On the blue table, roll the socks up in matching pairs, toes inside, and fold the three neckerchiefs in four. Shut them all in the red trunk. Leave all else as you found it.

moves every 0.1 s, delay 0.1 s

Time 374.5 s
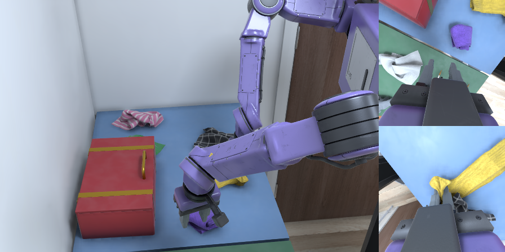C535 R538718494498600500401498511010e554596543 L500691425491597524593500536040e557586373

hold
R498499500500500495500
R496499500499500489500
R494498501499500485500
R494498501498500483500
R494497501498500483500
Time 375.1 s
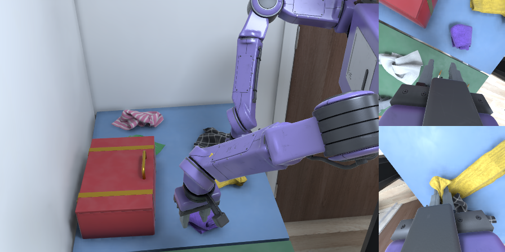C535 R537717494506600500401506511010e554600546 L500691425491597524593500536040e557586373

R495497500497500483500
R494498500498500483500
R494500500498500482500
R493501501498500482500
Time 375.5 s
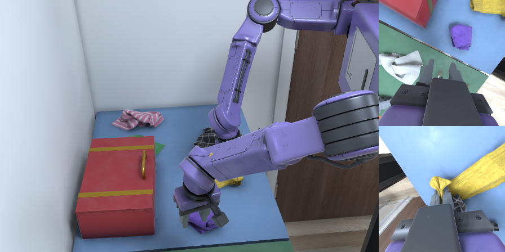C535 R536717494524597498404525510010e554607549 L500691425491597524593500536040e557586373

R493502501498500482500
R492501501498500482500
R493501501498500483500
R495501500498500488500
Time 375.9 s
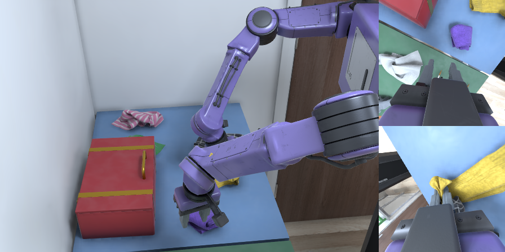C535 R533717494546589496412546510009e554619545 L500691425491597524593500536040e557586373

hold
hold
hold
hold
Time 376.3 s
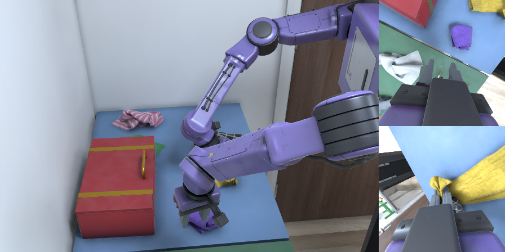C535 R532717494552585494416553509009e554622542 L500691425491597524593500536040e557586373

hold
hold
R500501500500500498500
R500503500500500497500
R500504500499500496500
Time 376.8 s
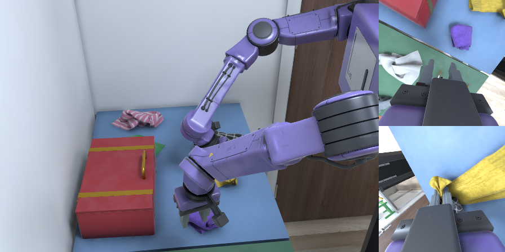C535 R532717494553585494416553509009e554622542 L500691425491597524593500536040e557586373

R499505500
R496503501500500503500
R494503501501500509510e500492510
R492501501502500515503
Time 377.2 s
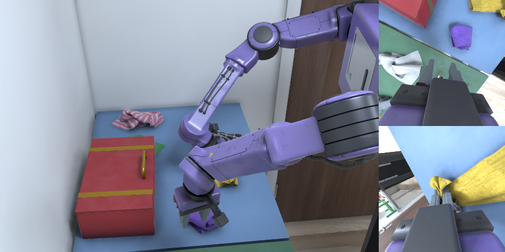C535 R531719494553585494416553509012e555623541 L500691425491597524593500536040e557586373

R490501501502500517510
R489500501502500518500
R489501501502500518507
R489501501501500517500
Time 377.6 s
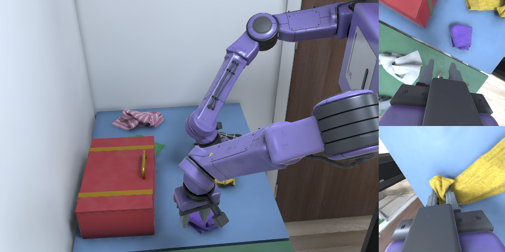C535 R528719495536593496407536510029e554617545 L500691425491597524593500536040e557585373

R489501501501500517508
R489500502501500517500
R490500501502500516507
R493500501501500511500
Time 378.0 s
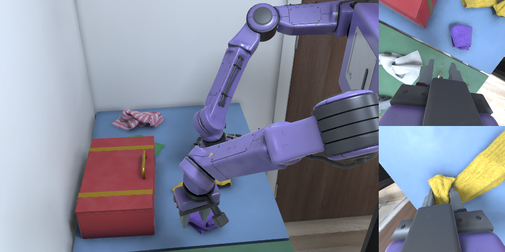C535 R524720495517598498402518510044e554610547 L500691425491597524593500536040e557585373

hold
R498500500500500503500
hold
R500500500
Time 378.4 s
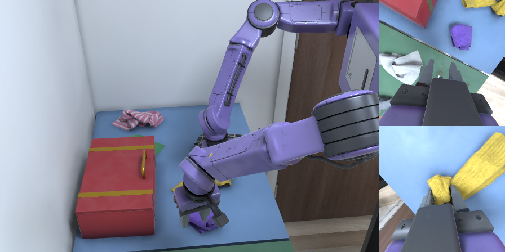C535 R523720495512599498401512511044e554609546 L500691425491597524593500536040e557585373

hold
hold
R499497500501500504510
R498494501501500508512
R498490500502500511500
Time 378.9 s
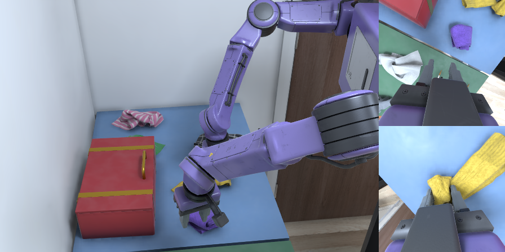C535 R523719495510599499401510511055e554607546 L500691425491597524593500536040e557585373

R500488501501500511500e501477498
R501490500501500508500e501483498
hold
hold
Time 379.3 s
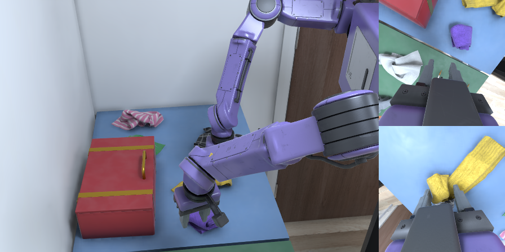C535 R523716495499600500401499511056e554600545 L500691425491597524593500536040e557585373

hold
hold
hold
R501502495
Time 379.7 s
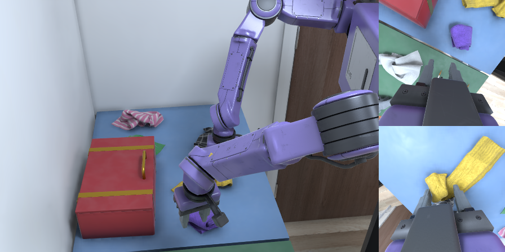C535 R523716495498600500401498511056e554600545 L500691425491597524593500536040e557585373

R502504491500500500490
R501504491500500498500
R499502494499500496488
R498500498499500495500
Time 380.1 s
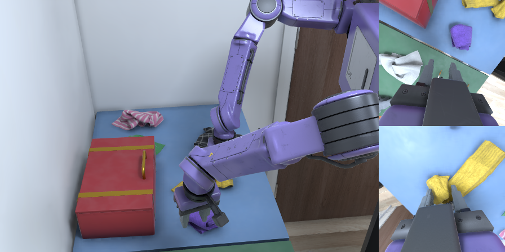C535 R523717493500600500401500511034e554602543 L500691425491597524593500536040e557585373

R498500500499500494490
R498500501499500495490
R497500500500500496490
R497500500500500498490
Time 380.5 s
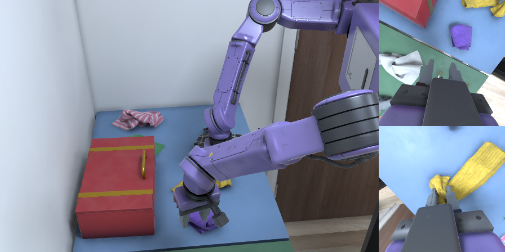C535 R522717493506600499401506511020e553605545 L500691425491597524593500536040e557585373

R497500500500500498490
R497500501
R497500501500500498500
hold
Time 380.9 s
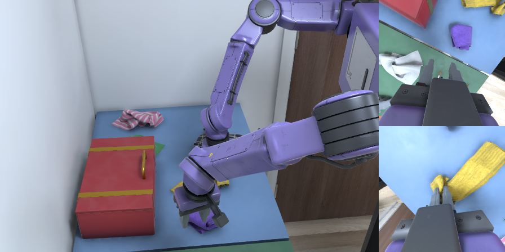C535 R521717493508600499401508511010e553606544 L500691425491597524593500536040e557585373

hold
hold
R500500500500500500497
hold
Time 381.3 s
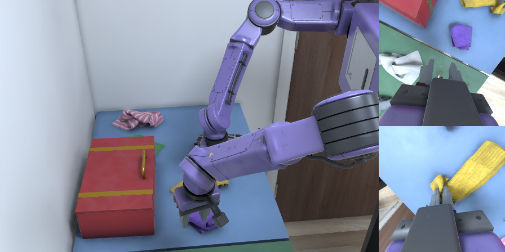C535 R521717493508600499401508511007e553606544 L500691425491597524593500536040e557585373

hold
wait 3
R497500499499500493500
R495500499498500486500
R492500499498500480500
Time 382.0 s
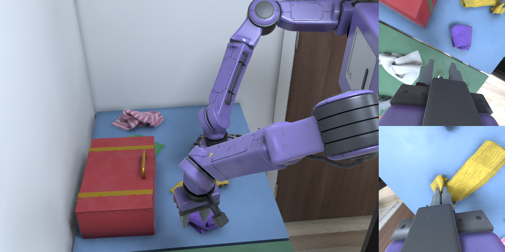C535 R521717493511599499401511511007e553609544 L500691425491597524593500536040e557585373

R491500500497500477500
R491500499497500478500
R491501499497500480500
R491502498498500482500
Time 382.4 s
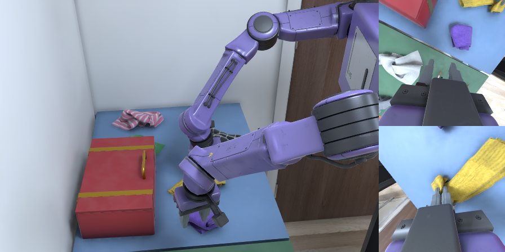C535 R517717493535594496407535510006e554622537 L499691425491597524593500536040e557585373

R493503499498500486500
R496502499499500491500
hold
hold
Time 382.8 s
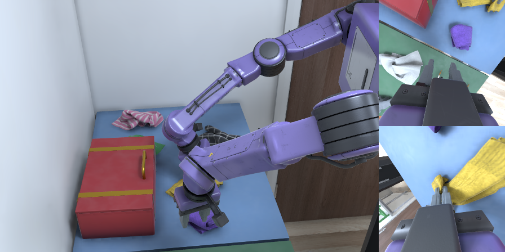C535 R515718492548587495413549509006e560634523 L500691425491597524593500536040e557585373

hold
R500499501500500500500
hold
hold
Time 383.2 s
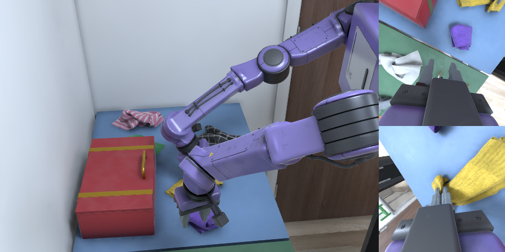C535 R516718492549587495413549509006e560635522 L500691425491597524593500536040e557585373

R500500500
hold
hold
hold
R497500500501500506500
